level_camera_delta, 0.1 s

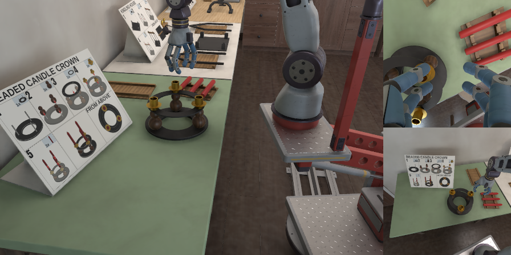R -38 480 1233, 1 100 -2, 66 1 75, 53, tips 18 -35 147, 18 34 146, -18 34 146, -18 -34 146. Base. Camera 644, 0 52 86, 100 0 0

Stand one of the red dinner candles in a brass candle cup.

R519509544498538498499i500501500m500501500r500499500 B500500500
